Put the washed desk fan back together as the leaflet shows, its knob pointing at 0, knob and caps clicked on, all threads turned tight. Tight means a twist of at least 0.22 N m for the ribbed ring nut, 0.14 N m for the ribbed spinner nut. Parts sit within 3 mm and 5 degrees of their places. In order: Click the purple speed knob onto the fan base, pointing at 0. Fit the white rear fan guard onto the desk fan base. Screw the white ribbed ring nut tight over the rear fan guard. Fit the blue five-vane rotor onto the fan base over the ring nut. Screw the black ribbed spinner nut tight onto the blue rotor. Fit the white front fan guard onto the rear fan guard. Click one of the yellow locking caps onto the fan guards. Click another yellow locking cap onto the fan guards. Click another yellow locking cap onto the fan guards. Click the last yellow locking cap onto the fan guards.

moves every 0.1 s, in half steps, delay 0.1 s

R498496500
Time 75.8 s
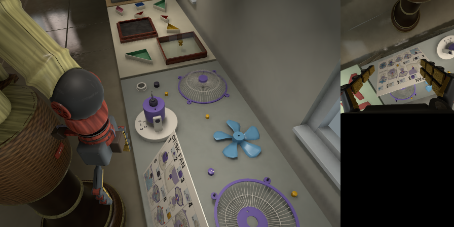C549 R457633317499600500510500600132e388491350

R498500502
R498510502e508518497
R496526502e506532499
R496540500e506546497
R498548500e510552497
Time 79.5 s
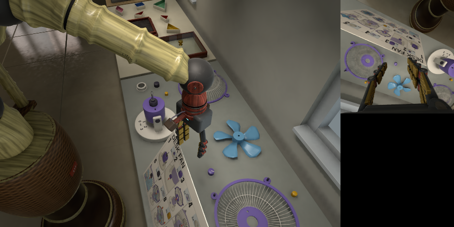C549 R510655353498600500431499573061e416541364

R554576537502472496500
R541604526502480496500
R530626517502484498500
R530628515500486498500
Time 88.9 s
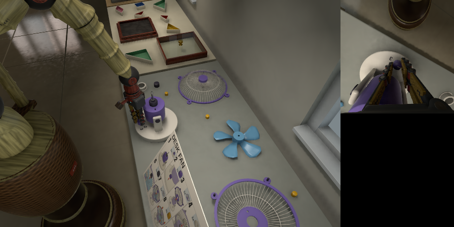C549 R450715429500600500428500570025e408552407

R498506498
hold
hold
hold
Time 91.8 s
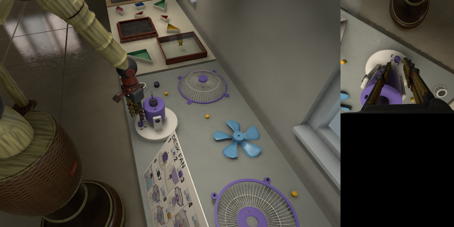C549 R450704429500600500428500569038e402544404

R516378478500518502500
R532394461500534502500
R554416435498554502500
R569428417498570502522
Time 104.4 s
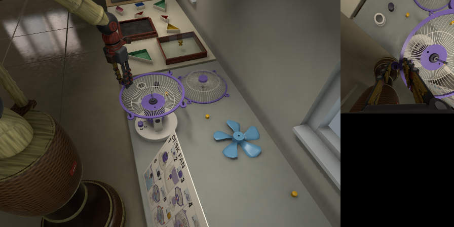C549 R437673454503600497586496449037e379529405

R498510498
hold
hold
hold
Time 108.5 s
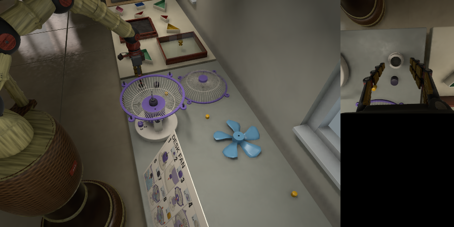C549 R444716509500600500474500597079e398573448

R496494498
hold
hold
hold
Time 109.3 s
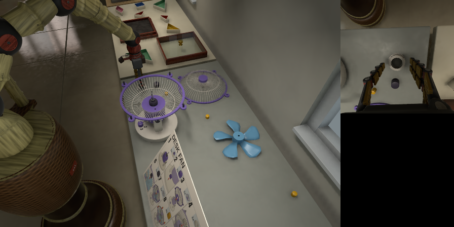C549 R445721508500600499474501597079e399575449

R498528496
hold
hold
hold
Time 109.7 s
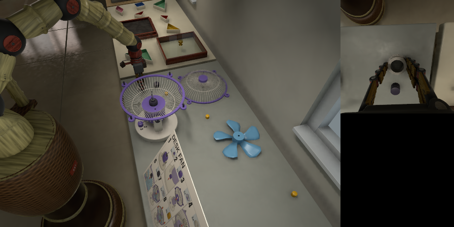C549 R445727508500600499474500597056e401580450

hold
hold
R498476498
R500450496500498500500
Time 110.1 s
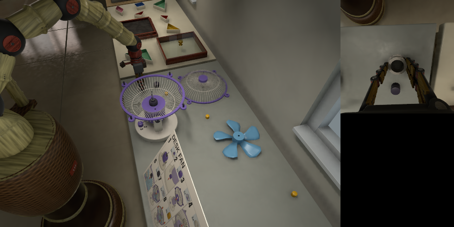C549 R445727508500600499474500597055e401580450

R503412488500488500500
R506390475500474500500
R512374461500454500500
R515372446498440500500
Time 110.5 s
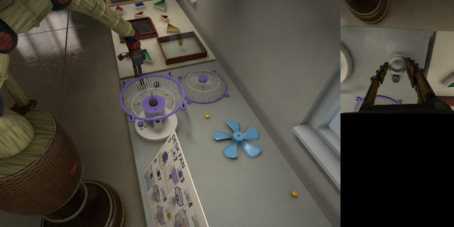C549 R446709505500600500463500593055e398569445

R518372440498430500500
R520374438498428500500
R520374436498426502500
R520376436496424500500
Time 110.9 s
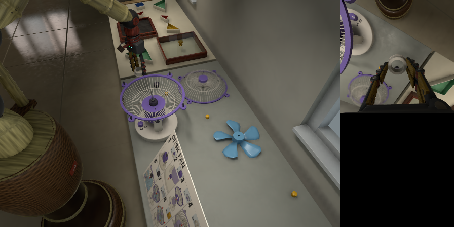C549 R450685493500600501424500565055e394551432

R521394430498416500500
R525420421498408500500
R528448415498404500500
R528468415498402500500
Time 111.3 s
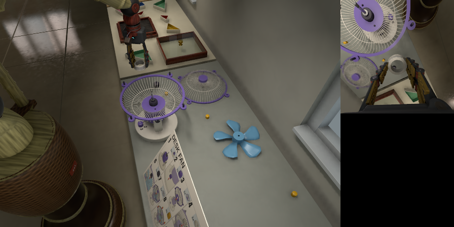C549 R454666479499600501401499511055e391539419

R528480415498400500500
R528484415498400498500
R526484415498400498500
R524484413500400498500
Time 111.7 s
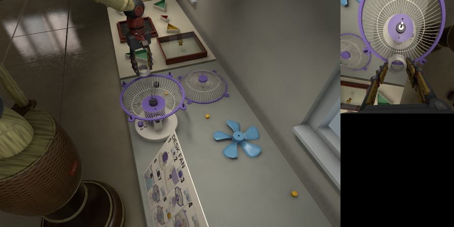C549 R460663462499600500416500445055e391535410

R526488413500400500500
R526490415498402500500
R527498419498404500500
R523504426498410498500
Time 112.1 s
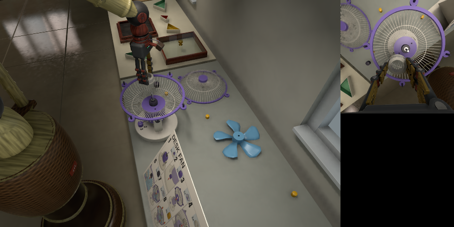C549 R466661445499600500470500405055e391532402

R518510440500428498500
R512514459500452498500
R504510478498476500500
R499504492498490500500
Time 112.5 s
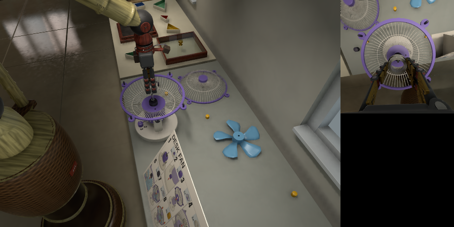C549 R469663435500600501512501401055e393532397

R498496498
hold
hold
hold
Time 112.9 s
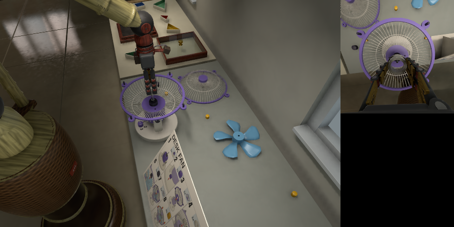C549 R470664434499600500516500401055e393532397

R498516500
R498536500
R498556500500498500500
R500558502502496500500
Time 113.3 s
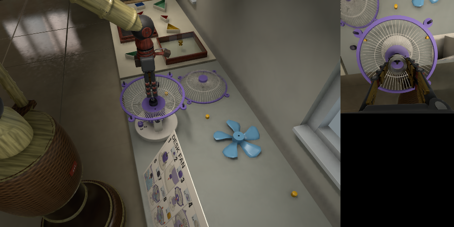C549 R469668434499600499516500401055e395534398

R498556500
R498544500500498498500
R496526498500498498500
hold
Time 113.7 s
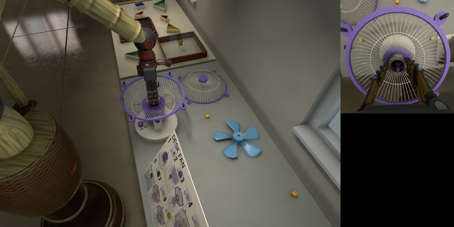C549 R470680435499600499519500402055e400539401

hold
hold
hold
R500500498
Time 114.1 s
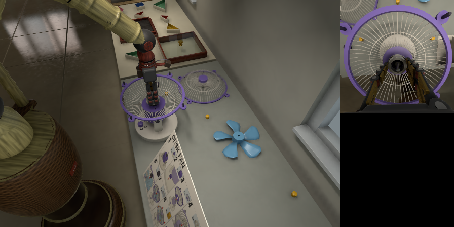C549 R470680435499600500519500402055e400539401

R500504498
R498506498
R498506498
hold
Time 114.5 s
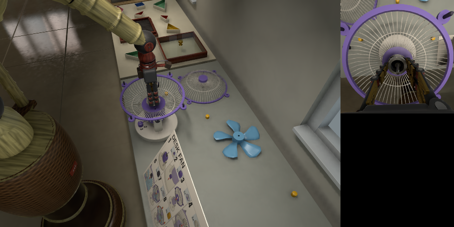C549 R470682435499600500519500402055e401540401

hold
R498498500
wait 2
R498502500
R498508500502504500500
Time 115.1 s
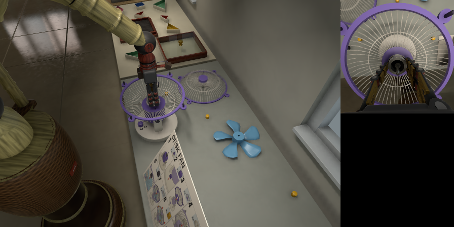C549 R470683435499600499519500402055e402540401

R498508500502524500500
R498502500500552500500
R498498502500586500500
R498498500500612500500
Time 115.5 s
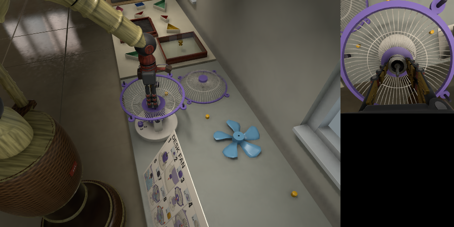C549 R470684435499600500496500400055e402541402

R498498500500626500500
R498498500500630500500
R496498500500630500500
R496498500500628500500
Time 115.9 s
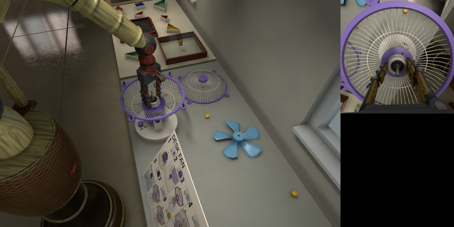C549 R470684435499600500429499430055e402541402

R496498500500628500500
R496498500500630500500
R496498502500630500500
R496498502500630500500
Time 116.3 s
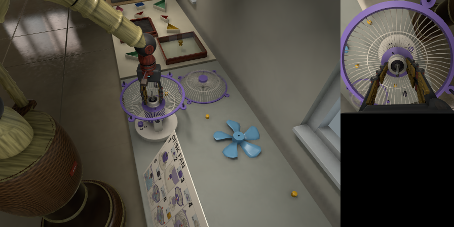C549 R470684435499600500403499522055e402541402

R496496502502628500500
R494496503502628498500
R494496503500630498500
R496496502500630500500
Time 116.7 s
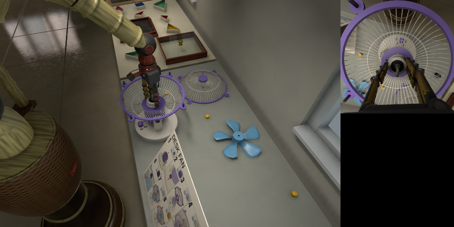C549 R470684434499600500456500590055e402541402

R496498502500630500500
R496498502500628500500
R496496504500628500500
R496496504500630500500
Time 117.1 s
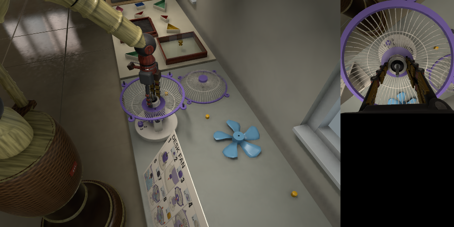C549 R470684434499600500542501591055e402541402

R496496504500630500500
R498496504500630500500
R498496504500628500500
R498496504502628500500
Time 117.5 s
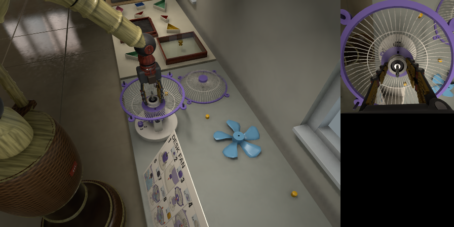C549 R470684434499600499594501535055e402541402

R498496504502630500500
R498496504502626500500
R498496504502604500500
R498496502502576498500
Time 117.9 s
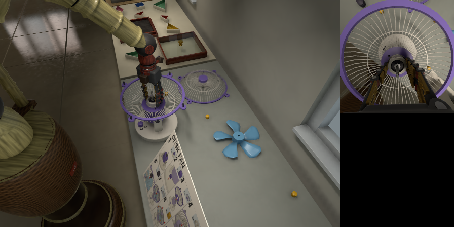C549 R470684435499600499586500449055e402541402

R498496502502544498500
Re515498509
hold
hold
